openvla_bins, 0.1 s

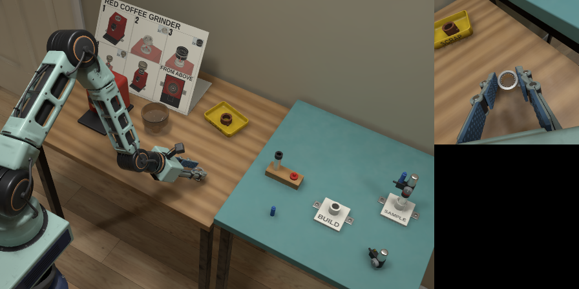R -66 79 1722, 58 14 80, 57 64 -52, 38. Base. Camera 2177, 4 -65 -76

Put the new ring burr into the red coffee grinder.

128 126 125 128 128 128 52 128 128 128
